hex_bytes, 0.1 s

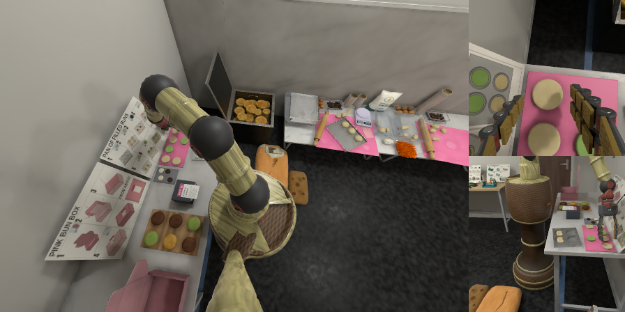R -417 956 679, -3 92 39, 100 3 2, 68. Base. Camera 1027, 0 90 44, 100 0 0

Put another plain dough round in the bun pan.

81B7FD8557EB7217FF7CC800800800
